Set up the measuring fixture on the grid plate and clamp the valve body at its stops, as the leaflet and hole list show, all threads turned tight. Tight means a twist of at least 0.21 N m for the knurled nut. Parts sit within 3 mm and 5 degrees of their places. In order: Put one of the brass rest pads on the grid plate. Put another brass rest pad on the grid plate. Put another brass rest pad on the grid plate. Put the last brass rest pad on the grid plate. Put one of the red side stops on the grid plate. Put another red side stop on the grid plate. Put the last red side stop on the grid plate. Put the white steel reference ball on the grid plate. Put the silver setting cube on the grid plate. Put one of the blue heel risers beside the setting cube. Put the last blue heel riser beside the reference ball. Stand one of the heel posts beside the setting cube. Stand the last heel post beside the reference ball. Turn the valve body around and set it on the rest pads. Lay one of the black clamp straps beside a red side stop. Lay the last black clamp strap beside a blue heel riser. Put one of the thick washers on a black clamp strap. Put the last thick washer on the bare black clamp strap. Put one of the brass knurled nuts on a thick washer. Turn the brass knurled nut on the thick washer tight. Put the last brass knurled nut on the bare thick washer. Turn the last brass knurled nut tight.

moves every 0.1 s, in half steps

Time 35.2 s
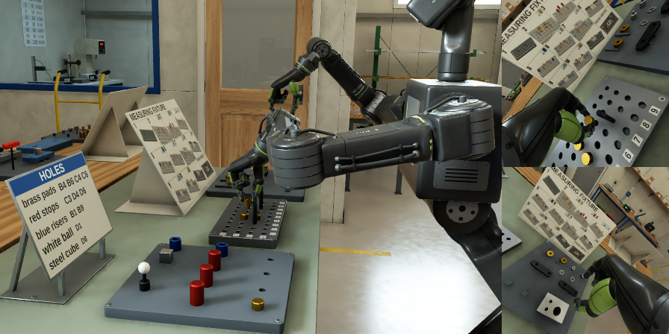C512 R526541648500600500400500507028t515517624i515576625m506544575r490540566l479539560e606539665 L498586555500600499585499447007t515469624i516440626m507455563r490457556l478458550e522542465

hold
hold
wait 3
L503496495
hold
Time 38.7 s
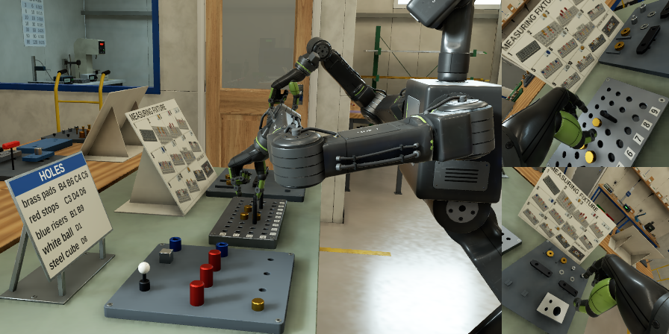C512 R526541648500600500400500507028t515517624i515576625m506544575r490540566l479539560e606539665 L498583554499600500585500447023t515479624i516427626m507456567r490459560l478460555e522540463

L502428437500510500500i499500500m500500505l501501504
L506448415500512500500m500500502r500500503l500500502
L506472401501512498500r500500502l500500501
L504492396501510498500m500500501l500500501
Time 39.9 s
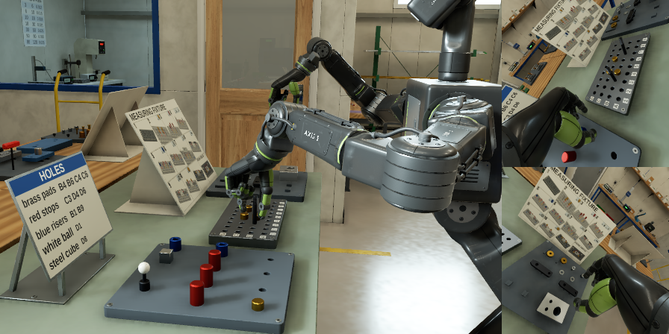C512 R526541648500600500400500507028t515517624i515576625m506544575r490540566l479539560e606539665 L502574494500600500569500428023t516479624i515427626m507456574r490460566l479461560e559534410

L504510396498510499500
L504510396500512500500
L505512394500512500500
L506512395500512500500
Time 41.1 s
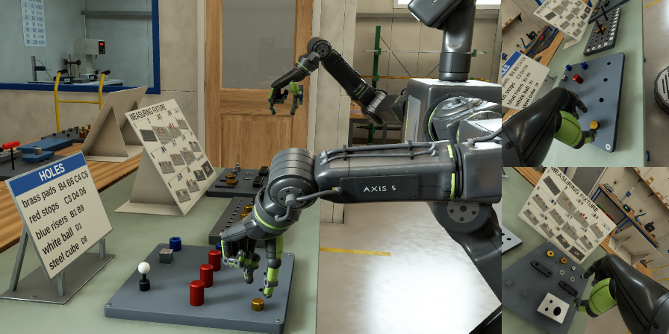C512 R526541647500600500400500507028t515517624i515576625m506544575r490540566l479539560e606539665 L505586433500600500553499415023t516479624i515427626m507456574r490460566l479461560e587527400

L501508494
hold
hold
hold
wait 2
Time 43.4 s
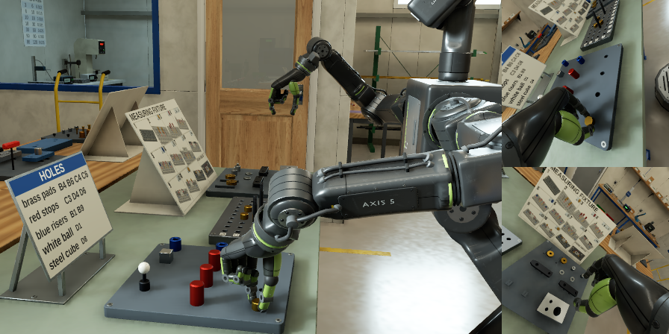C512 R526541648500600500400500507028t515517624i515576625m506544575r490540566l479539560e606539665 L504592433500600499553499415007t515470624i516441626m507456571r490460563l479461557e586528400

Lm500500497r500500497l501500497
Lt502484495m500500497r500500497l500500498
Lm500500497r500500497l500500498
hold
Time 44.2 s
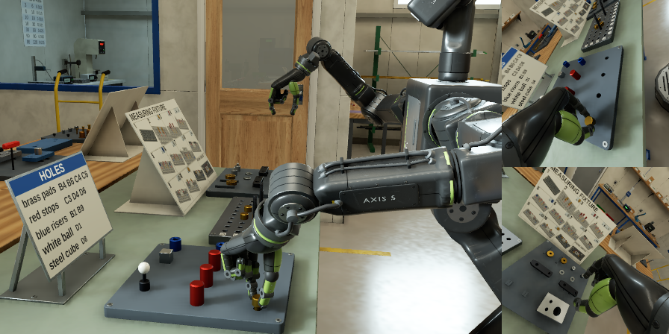C512 R526541648500600500400500507028t515517624i515576625m506544575r490540566l479539560e606539665 L504589433500600499553499415007t515470624i516441626m507456565r491459557l479459552e587527400

L502470505
L501458516
L502456538502502501500m500499499r500498499l500499499
L503458565
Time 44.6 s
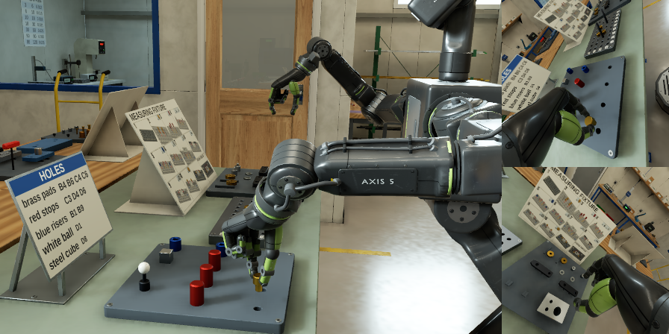C512 R526541647500600500400500507028t515517624i515576625m506544575r490540566l479539560e606539665 L504581438499600499553500415007t515470624i516441626m507455563r490458556l478459551e587527400

L504464588
L505470604
L505474610
L504478612500502500500
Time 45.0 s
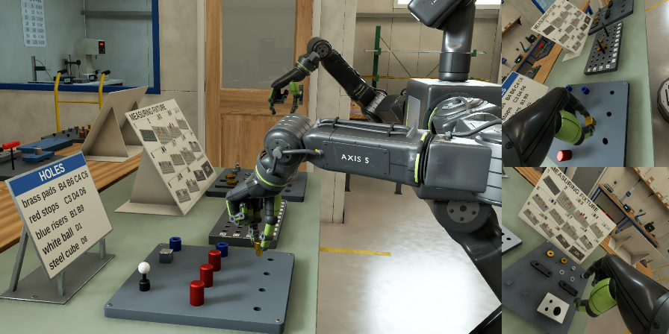C512 R526541648500600500400500507028t515517624i515576625m506544575r490540566l479539560e606539665 L505575460499600499552500415007t515470624i516441626m507455562r490457556l478458551e581529401

L505480610e440514516
L505482610e433508522
L506482611
L507482609
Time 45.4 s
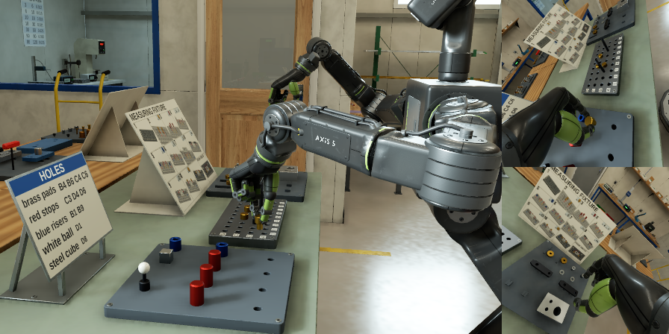C512 R526541648500600500400500507028t515517624i515576625m506544575r490540566l479539560e606539665 L505572484499600499552499415007t515470624i516441626m507455562r490457556l478458551e567532406

L505480608
L505480608501502498500
L506480611
L505482608e419496571
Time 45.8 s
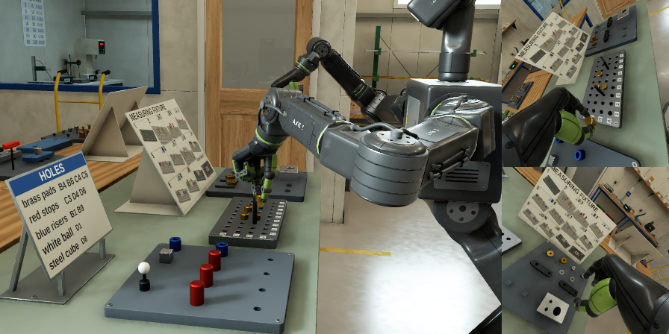C512 R526541648501600500400500507028t515517624i515576625m506544575r490540566l479539560e606539665 L505568509500600499551499414007t515470624i516441626m507455562r490457556l478458551e548534418

L505482608e424492575
L505482608501502503500e429492582
L507486609
L505492610
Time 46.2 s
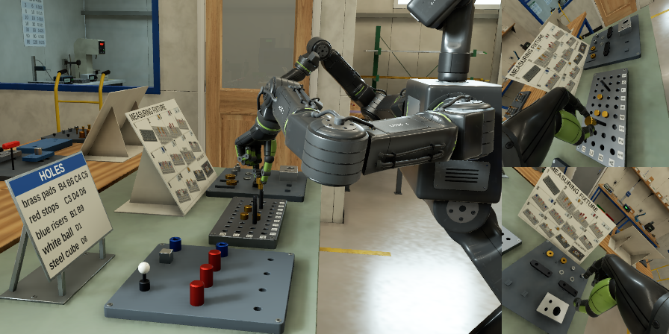C512 R526541648500600500400500507028t515517624i515576625m506544575r490540566l479539560e606539665 L506565533500600499550499414007t515470624i516441626m507455562r490457556l478458551e532532436

L505514604
L504538597
L505558575
L505570546e490534542
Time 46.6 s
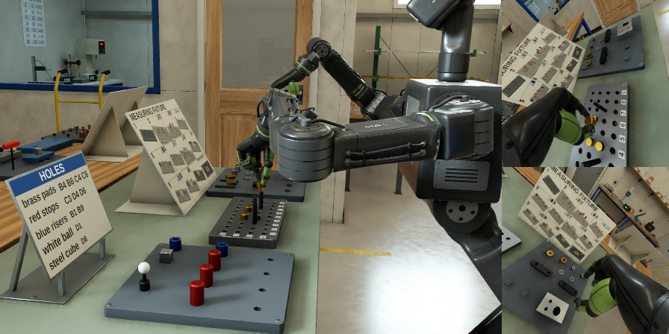C512 R526541648500600500400500507028t515517624i515576625m506544575r490540566l479539560e606539665 L506575552500600499550499414007t515470624i516441626m507455562r490457556l478458551e524536454

L503566521e498532519
L501554507
L502536501
L501518498
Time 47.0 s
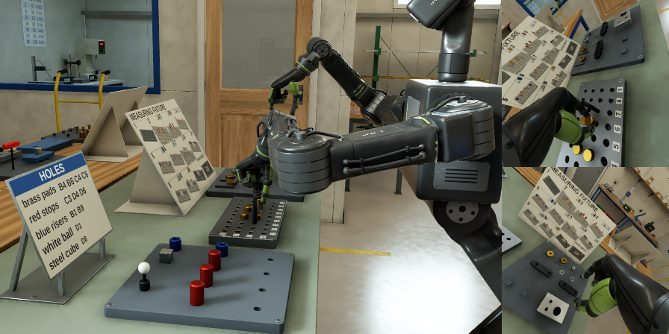C512 R526541648500600500400500506028t515517624i515576625m506544575r490540566l479539560e606539665 L506586554499600499550499414007t515470624i516441626m507455562r490457556l478458551e524542457

hold
L501500498
hold
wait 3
L502496496
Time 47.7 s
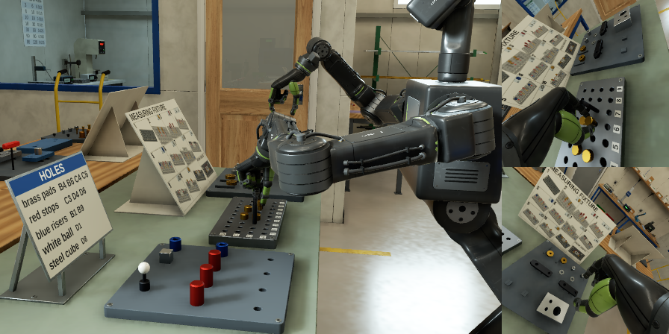C512 R526541648500600500400500507028t515517624i515576625m506544575r490540566l479539560e606539665 L506586554499600499550500414007t515470624i516441626m507455562r490457556l478458551e524542457

L503496495
hold
hold
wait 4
L502500496501500498500
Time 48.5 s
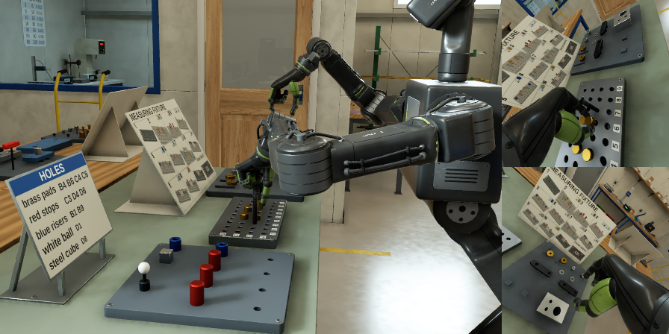C512 R526541648500600500400500507028t515517624i515576625m506544575r490540566l479539560e606539665 L506586554499600499550500414007t515470624i516441626m507455562r490457556l478458551e524542457

L501504498
L501506498
L503508499
L501508498
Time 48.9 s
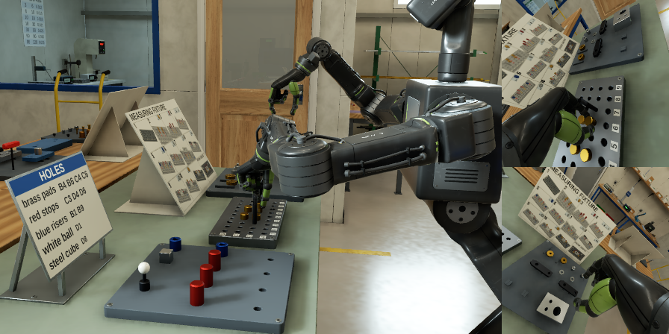C512 R526541648500600500400500507028t515517624i515576625m506544575r490540566l479539560e606539665 L506588554500600499550499414007t515470624i516441626m507455562r490457556l478458551e524543456

L501508498
L503510497
L503510497
L502508496
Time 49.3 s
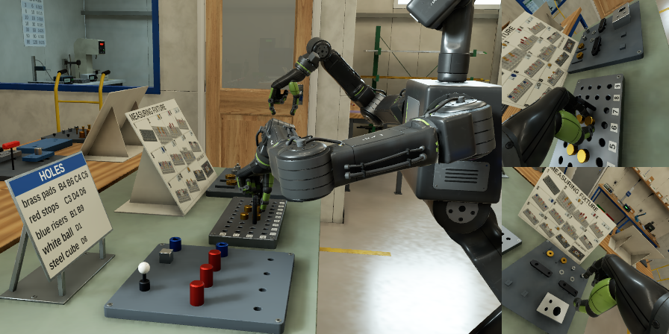C512 R526541648500600500400500507028t515517624i515576625m506544575r490540566l479539560e606539665 L506590554500600499550499414007t515470624i516441626m507455562r490457556l478458551e525544457

L502508496
L502506496
L503504497
hold
hold
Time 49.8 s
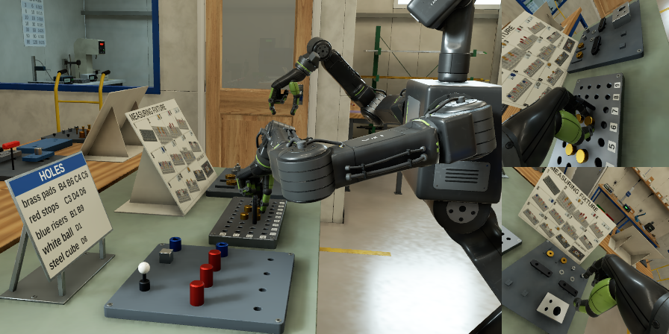C512 R526541648500600500400500507028t515517624i515576625m506544575r490540566l479539560e606539665 L506591554500600500550500414007t515470624i516441626m507455562r490457556l478458551e525545456

L502502496t501492498i502509497
L502500496t501500500i500501500
L502498496t500502500i500498500
L503492497t500504500i499496500
L502480496t500510500i499487499m500500502r500501502l500501501
L501466498500500500500t500511500i499485499m500503504r500503503l501502505
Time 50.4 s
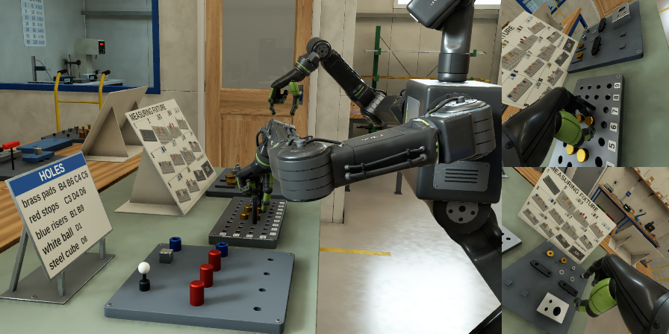C512 R526541648500600500400500507028t515517624i515576625m506544575r490540566l479539560e606539665 L506589554500600499550499414016t515475624i515435626m507455563r490457556l478458551e525544456

L501450494t500506500i500490499m499500505r500501505l500501504
L500436487500498500500t500501500m499500506r500501503l501502504
L492426465500494500500m500500506r500500502l501501504e502458477
L485428441500492500500i500501500m500500505r500500502l501501504e511458452
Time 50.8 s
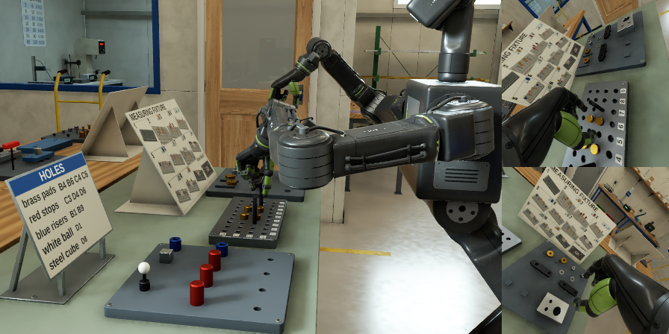C512 R526541648500600500400500507028t515517624i515576625m506544575r490540566l479539560e606539665 L505577550500600499552499415026t515481624i515425625m506456570r490459561l479461556e524537454

L480446418500492500500m500500504r500500502e522472433
L478470404500492500500r500500502e532486426
L475488401500492500500r500500502l500500501e539494425
Re494504499 L474502398500492500500r500500502e546500424
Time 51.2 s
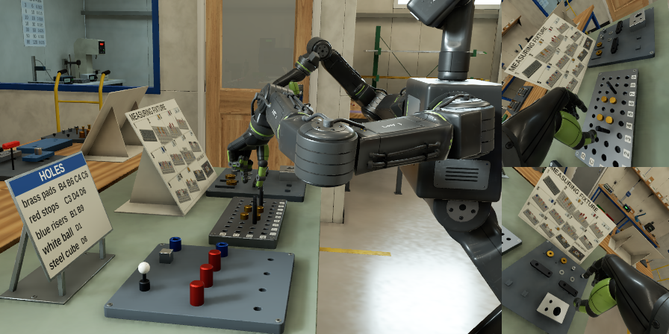C512 R526541648500600500400500506028t515517624i515576625m506544575r490540566l479539560e607538665 L501569534500600500557500418025t515481624i515426625m506456574r490459563l479461559e531533438

L474508398500492500500r500500502e549502426
L474510398498492499500
L473506400500492500500
L474512398500492500500
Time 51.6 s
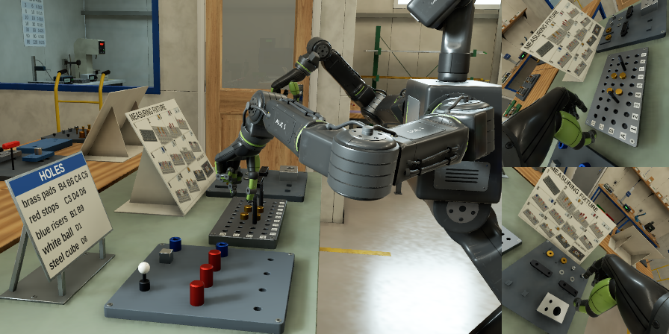C512 R526541648500600500400500507028t515517624i515576625m506544575r490540566l479539560e606539665 L495571512500600499562500421025t515481624i515426625m506456574r490459565l479461560e543534423

L474512398500492500500r500501501
L474510398500492500500
L475512401500492500500
L476514403500492500500
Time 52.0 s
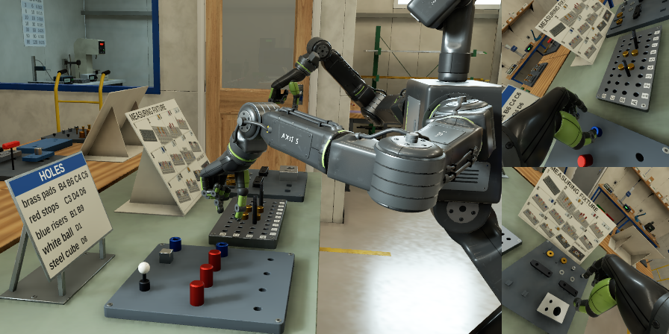C512 R526541648500600500400500507028t515517624i515576625m506544575r490540566l479539560e606539665 L489574488500600500567500426025t515481624i515426625m506456574r490460566l479461560e554534413

L477516410498494499500
L479520420498494499500
L485524441
L492522461499500502500
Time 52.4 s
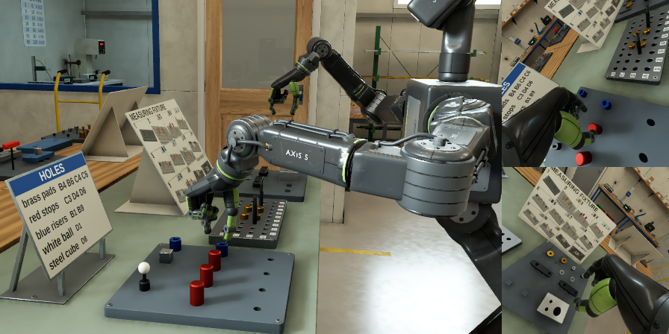C512 R526541648500600500400500507028t515517624i515576625m506544575r490540566l479539560e606539665 L485579471501600499570499428025t515481624i515426625m506456574r490460566l479461560e561535409

L496514480
L501506494
L503502499
hold
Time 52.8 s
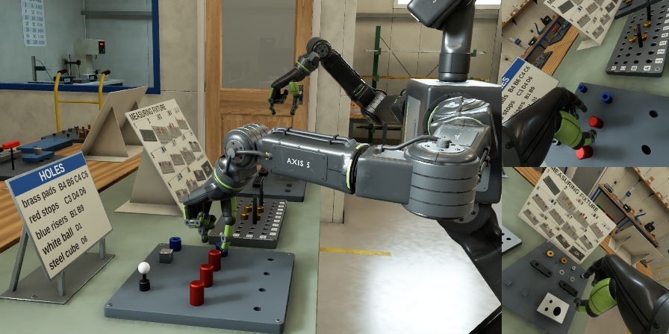C512 R526541648500600500400500507028t515517624i515576625m506544575r490540566l479539560e606539665 L484581468500600499569499428025t515481624i515426625m506456574r490460566l479461560e562535408

hold
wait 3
L501498503
hold
hold
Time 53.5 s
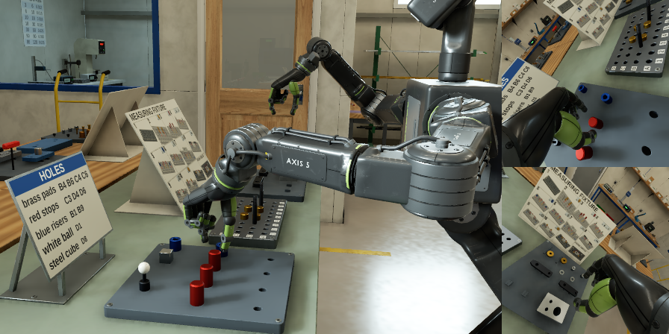C512 R526541648500600500400500507028t515517624i515576625m506544575r490540566l479539560e606539665 L484581469500600499569499428025t515481624i515426625m506456574r490460566l479461560e562535409

hold
L503506499t500495500i500504500
L502516501e497496501
L502522501i500504500
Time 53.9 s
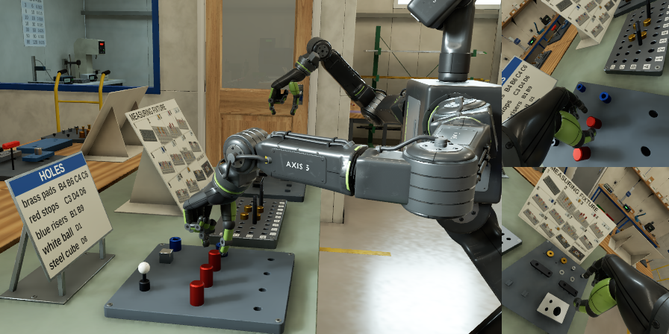C512 R526541648500600500400500507028t515517624i515576625m506544575r490540566l479539560e606539665 L484584469500600499569499428019t515477624i515429625m506456574r490460566l479461560e562535409

L500520500t500496500i500504500
L502518501i500504500
L503510499t500496500i500504500
Lt500496500i500504500
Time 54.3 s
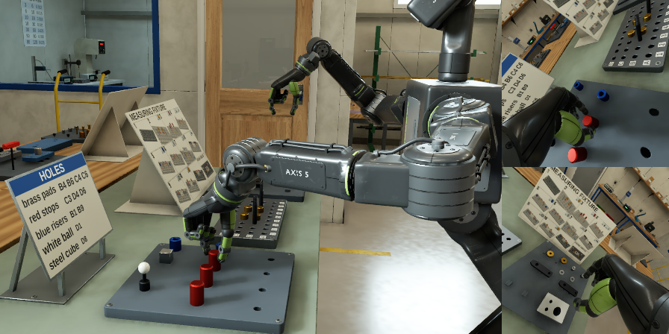C512 R526541648500600500400500507028t515517624i515576625m506544575r490540566l479539560e606539665 L484587469500600499569499428013t515473624i515433625m506456574r490460566l479461560e562536409

Lt500496500i500504500
L500498500t500496500i500504500
Lt500501500i500504500
Lt500497499i500503499
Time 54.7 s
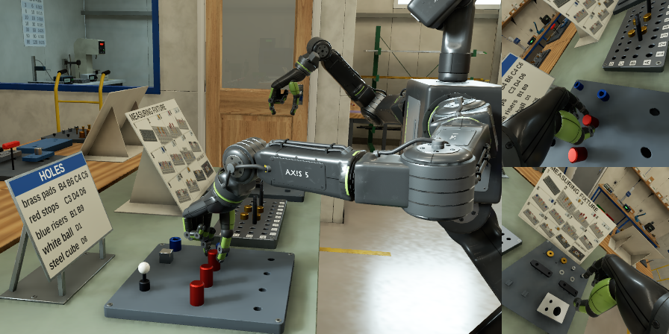C512 R526541648500600500400500507028t515517624i515576625m506544575r490540566l479539560e606539665 L484587469500600499569499428011t515472625i515436625m506456574r490460566l479461560e562536409

Lt501490497i501508497m500500498r500500498l500499498
Lt501482495i502513496m500500497r500500497l501500497
Li502514496m500500497r500500497l501500497
Lm500500497r500500497l501499497
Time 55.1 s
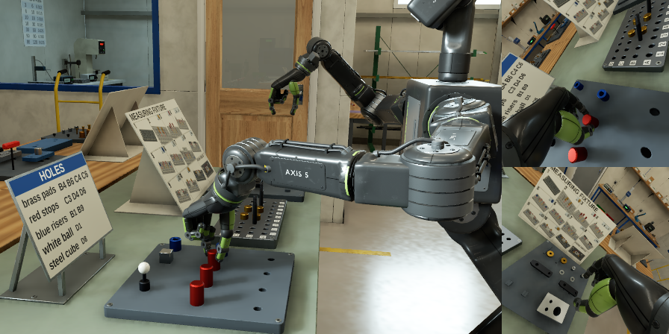C512 R526541648500600500400500507028t515517624i515576625m506544575r490540566l479539560e606540665 L484587469500600499569499428008t515469624i515437625m506456571r490460563l479461557e562536409

L503492499t502484495i503515495m500500497r500500497l501500498
L503486499m500500497r500500497l500500498
L502478501i502515495m500500497r500500497l500500498
L502474501
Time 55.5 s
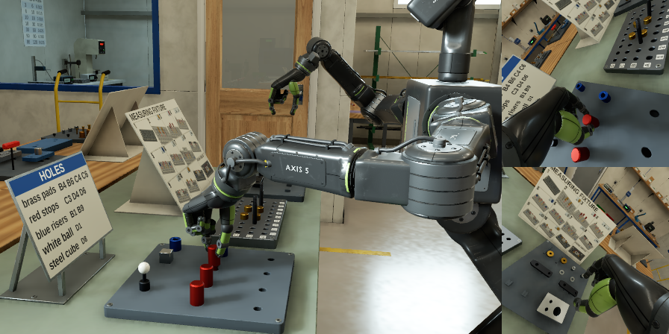C512 R526541648500600500400500507028t515517624i515576625m506544575r490540566l479539560e606540665 L484584469500600499569500428008t515469624i516437625m506456567r490460560l479460554e562535409

L504462506m500500497r500499497l500499498
L505454518
L510452544m500500497
L516460571501502498500m500499498r499499499l500499499
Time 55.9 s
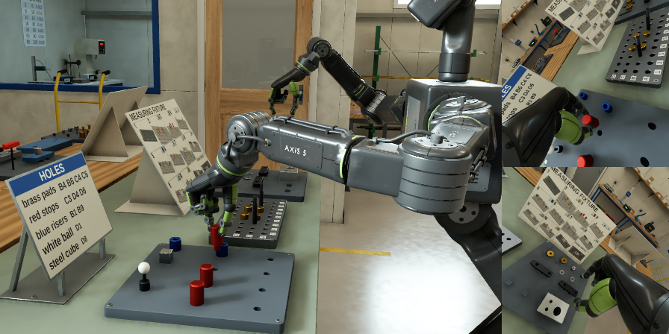C512 R526541647500600500400500507028t515517624i515576625m506544575r490540566l479539560e606539665 L485575476500600499569500428008t515469624i515437625m506456564r491459557l479459552e560534410

L519472588
L519484592
L520490595m500500499r500498499
L523496594e450498541
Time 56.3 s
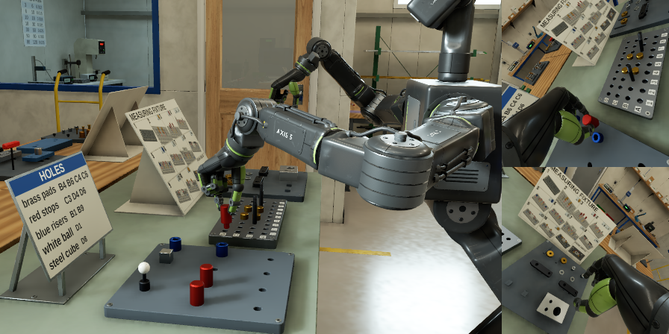C512 R526541648500600500400500507028t515517624i515576625m506544575r490540566l479539560e606540665 L488572493500600499569499428008t515469624i515437625m507455563r490458557l478459551e550535416

L523500594500502500500
L521500593
L521504593502502501500
L521508593
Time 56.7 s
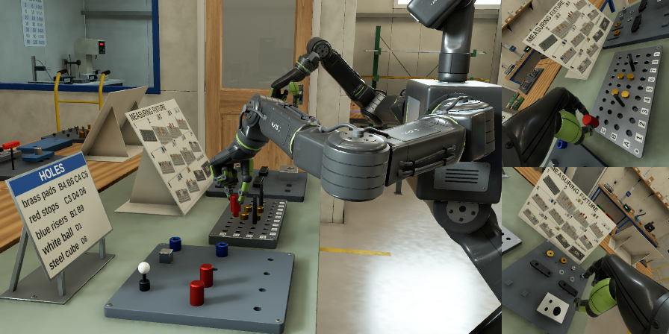C512 R526541648500600500400500507028t515517624i515576625m506544575r490540566l479539560e606540665 L493573517500600500568500427008t515469624i515437625m507455562r490457556l478459551e539535427

L519516583
L517522574500502500500
L513528552e475512544
L509528528e488508521
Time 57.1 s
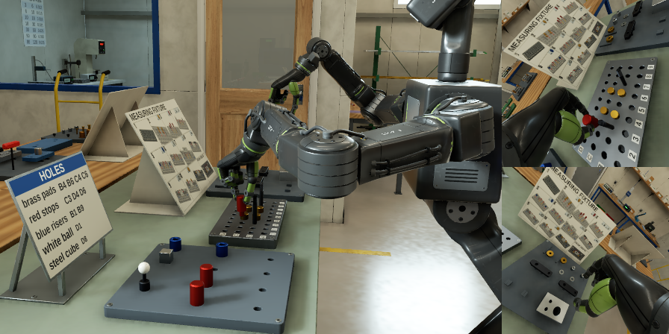C512 R526541648500600500400500507028t515517624i515576625m506544575r490540566l479539560e606539665 L495579531501600499567499426008t515469624i515437625m507455562r490457556l478459551e531538439

L506520511
hold
L501500498
hold
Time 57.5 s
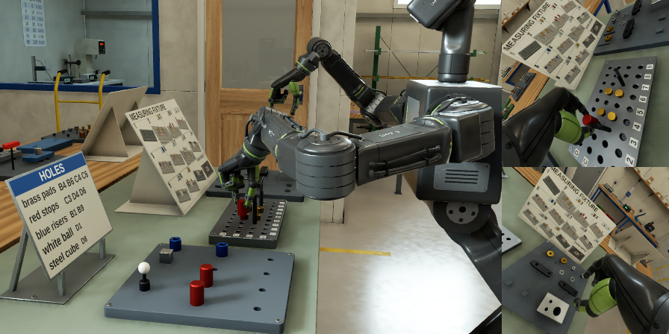C512 R526541648500600500400500507028t515517624i515576625m506544575r490540566l479539560e605540665 L495581532500600499567499426008t515469624i515437625m507455562r490457556l478459551e530539440

hold
hold
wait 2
L503498495
hold
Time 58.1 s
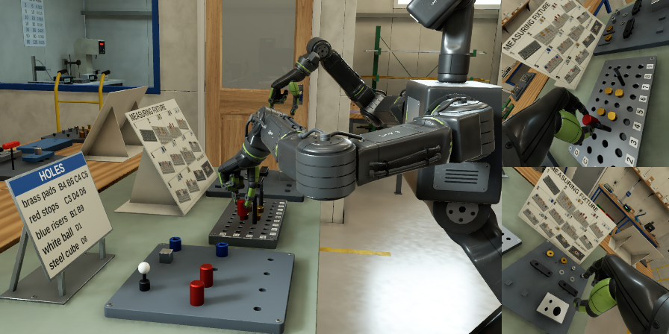C512 R526541648500600500400500507028t515517624i515576625m506544575r490540566l479539560e606540665 L496581532500600499567499426008t515469624i515437625m507455562r490457556l478459551e530539440

hold
L501496498
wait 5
L503500499
L503504499
L503508497499502502500
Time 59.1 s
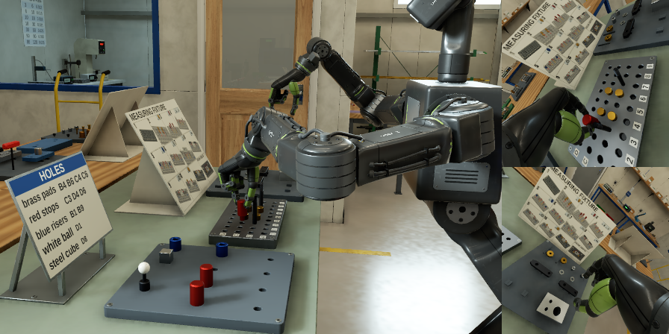C512 R526541648500600500400500507028t515517624i515576625m506544575r490540566l479539560e606540665 L495581532500600499567499426008t515469624i515437625m507455562r490457556l478459551e530539440

L503510497
L502510496
L501510498
L501510498
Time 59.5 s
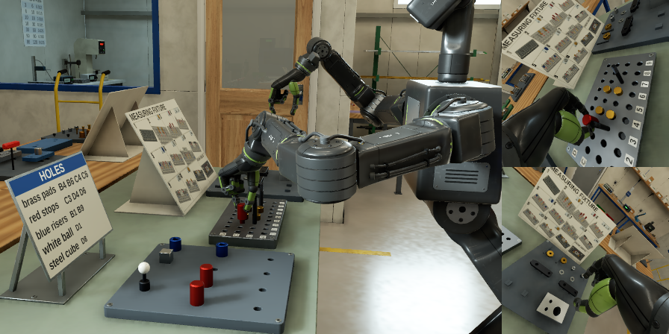C512 R526541648500600500400500507028t515517624i515576625m506544575r490540566l479539560e606540665 L495584532499600499567500426008t515469624i515437625m507455562r490457556l478459551e531540440

L503510497
L503508497
L502510496
L502508496
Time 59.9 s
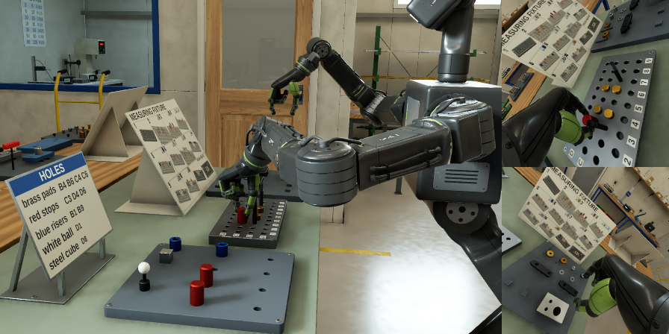C512 R526541648500600500400500507028t515517624i515576625m506544575r490540566l479539560e606540665 L496586532499600499567500425008t515469624i515437625m507455562r490457556l478459551e531542440

hold
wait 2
L501502498t501492498i501508498
L501500498t500499500i500500501
L502496496t500502500i500498500
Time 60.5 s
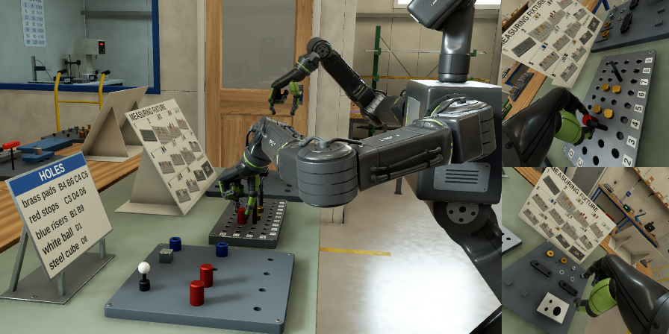C512 R526541648500600500400500507028t515517624i515576625m506544575r490540566l479539560e605540665 L496586532499600499567500425010t515470624i515436626m507455562r490457556l478459551e531542440

L502492496t500504500i500496500
L501480498t500510500i500491499m500500502r500501502l500501502
L501470494502498501500t500510500i500491500m500502507r500502504l500501504
L498466475502496501500t500506500i500494500m500501508r500501503l500501503
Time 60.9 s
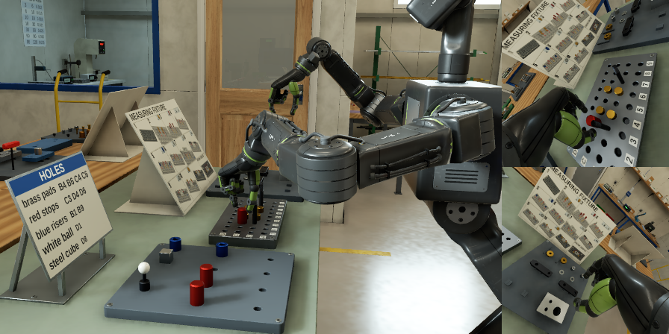C512 R526541648500600500400500507028t515517624i515576625m506544575r490540566l479539560e606540665 L495583532499600499567500426022t515479624i515428625m507456565r490458558l478460553e531540440

L494466451500492500500m500501507r500501506l501501505
L490474427500486500500m500500505
L485484412500482500500r500501505l501501504
L482492404500480500500m500500502r500500502l500500502e545484441
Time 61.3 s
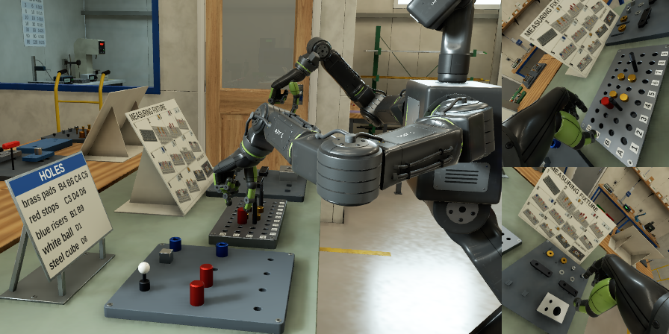C512 R526541648500600500400500507028t515517624i515576625m506544575r490540566l479539560e606540665 L493578515499600499575500434024t515481624i515426625m507457573r490460565l479461559e537538429

L482494404500480500500r500500502l500500501
L483494407500480500500r500500501
L485496407501480498500
L484496405500480500500
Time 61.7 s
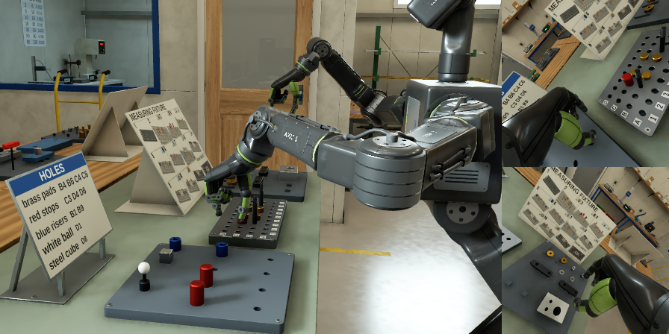C512 R526541648500600500400500507028t515517624i515576625m506544575r490540566l479539560e606540665 L489577495500600500584500446024t515481624i515426625m507457574r490460566l479461559e548535418

L484496405498480499500
L484496405498480499500
L482496404500480500500
L482498404500480500500
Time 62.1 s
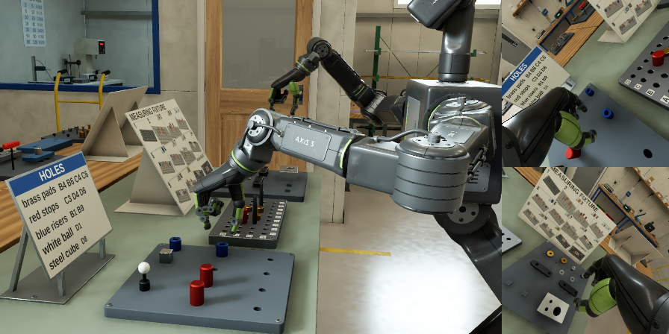C512 R526541648500600500400500507028t515517624i515576625m506544575r490540566l479539560e606540665 L486577474500600500591500459024t515481624i515426625m507457574r490460566l479461559e559534410

L483500407500482500500
L485504412500486500500
L486510421500488500500
L489514438
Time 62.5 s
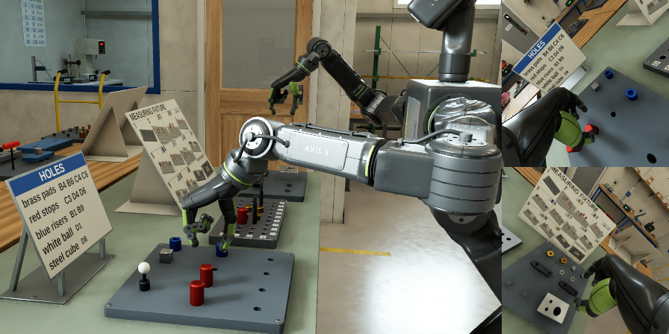C512 R526541648500600500400500507028t515517624i515576625m506544575r490540566l479539560e606540665 L482578456500600500595500469024t515481624i515426625m507457574r490460566l479461559e568533406

L495518458
L498512479
L501506494
hold
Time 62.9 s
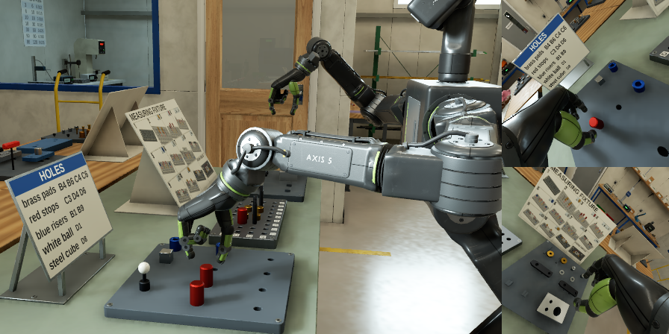C512 R526541648500600500400500507028t515517624i515576625m506544575r490540566l479539560e605540665 L482581452500600500595500469024t515481624i515426625m507457574r490460566l479461559e570533405

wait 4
L502498501
hold
hold
hold
L504508502t500495500i500504500
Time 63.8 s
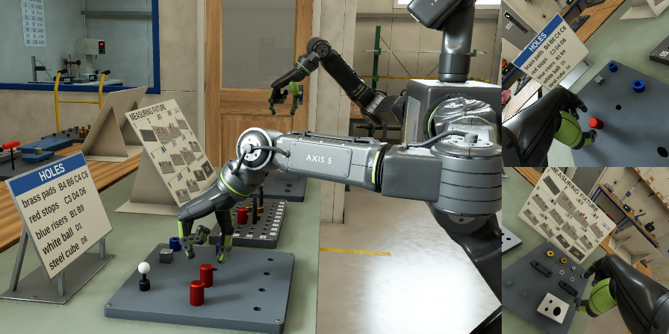C512 R526541648500600500400500507028t515517624i515576625m506544575r490540566l479539560e605540665 L482581452500600500595500469024t515480624i515426625m507457574r490460566l479461559e569533405

L504516502499500502500
L504522502i500504500e501494498
L503520499t500496500i500504500e500494500
L501516498i500504500e497502503
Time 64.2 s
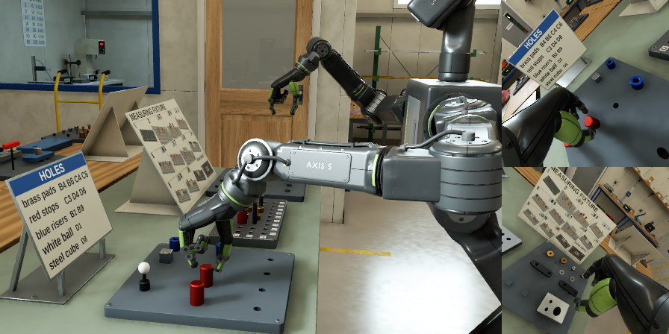C512 R526541648500600500400500507028t515517624i515576625m506544575r490540566l479539560e606539665 L482586452500600499595500469016t515475624i515431625m507457574r490460566l479461559e570532405

L503512499t500496500i500504500
Lt500496500i500504500
Lt500496500i500504500
Lt500496500i500504500
